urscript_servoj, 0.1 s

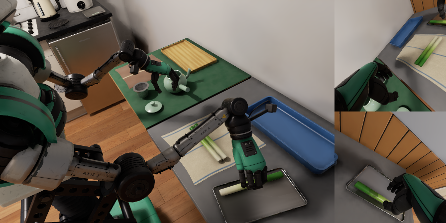R joints 38 7 -5 71 -30 -112 94, 530 -354 64, 0 0 -100, -25 -97 0, 31, tips 15 24 125, 21 70 125, 4 70 125, -12 71 122, -28 73 109. L joints 24 24 -27 118 22 -85 18, 480 98 144, 3 -1 -100, -94 33 -3, 45, tips 15 -17 125, 21 -77 125, 4 -77 125, -12 -77 122, -28 -79 109. Torso joints 305. Base. Camera 234 -616 692, 23 71 -66, 88 -44 -17
servoj([0.6646, 0.1283, -0.0853, 1.2364, -0.5154, -1.9492, 1.6392]) # right
rq_move(172) # right
set_thumb([0.015, 0.024, 0.125]) # right
set_index([0.021, 0.070, 0.125]) # right
set_middle([0.004, 0.070, 0.125]) # right
set_ring([-0.012, 0.071, 0.122]) # right
set_little([-0.028, 0.073, 0.109]) # right
servoj([0.4266, 0.4149, -0.4695, 2.0655, 0.3910, -1.4912, 0.3149]) # left
rq_move(137) # left
set_thumb([0.015, -0.017, 0.125]) # left
set_index([0.021, -0.077, 0.125]) # left
set_middle([0.004, -0.077, 0.125]) # left
set_ring([-0.012, -0.077, 0.122]) # left
set_little([-0.028, -0.079, 0.109]) # left
set_torso([0.305])
set_base([0.000, 0.000, 0.0000])

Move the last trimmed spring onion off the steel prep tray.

servoj([0.6606, 0.1254, -0.0851, 1.2247, -0.5155, -1.9353, 1.6473]) # right
rq_move(173) # right
set_thumb([0.015, 0.023, 0.124]) # right
set_little([-0.027, 0.073, 0.109]) # right
rq_move(136) # left
set_index([0.021, -0.076, 0.126]) # left
set_ring([-0.012, -0.078, 0.122]) # left
set_base([0.000, 0.000, -0.0001])
